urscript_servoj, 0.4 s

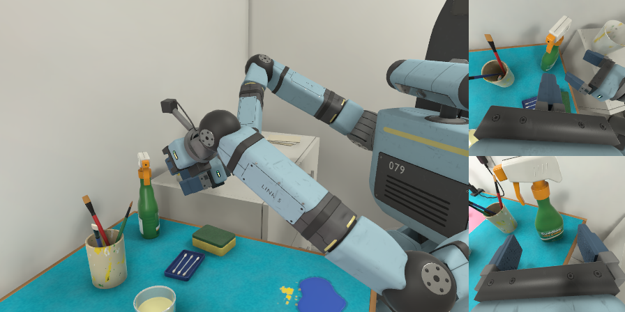R joints 125 32 -134 112 -150 66 116, 696 -229 146, 93 -18 -32, -19 -98 0, 94. L joints 79 4 -49 69 71 -67 170, 748 -98 238, 36 -74 -57, -90 -44 0, 0. Torso joints 39. Camera 885 603 491, -35 -88 -31, -93 37 0
servoj([2.1739, 0.5654, -2.3387, 1.9529, -2.6164, 1.1605, 2.0241]) # right
rq_move(0) # right
servoj([1.3767, 0.0616, -0.8562, 1.2037, 1.2453, -1.1751, 2.9636]) # left
rq_move(255) # left
set_torso([0.039])

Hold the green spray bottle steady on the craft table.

servoj([2.1051, 0.5812, -2.2967, 1.9102, -2.6519, 1.1585, 1.9935]) # right
servoj([1.3789, 0.0604, -0.8555, 1.2014, 1.2460, -1.1764, 2.9634]) # left
set_torso([0.037])
